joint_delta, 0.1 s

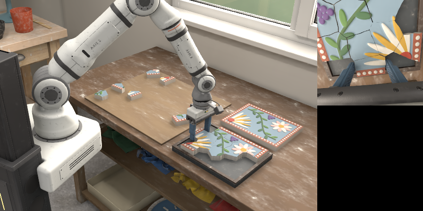R joints 48 42 108 0 30 62, 402 -383 40, 0 0 -100, -94 34 0, 68. Torso joints 527. Base. Camera -742 -825 873, 76 41 -51, 48 -88 1

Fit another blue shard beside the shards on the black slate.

R500490502500508500510 B500500500
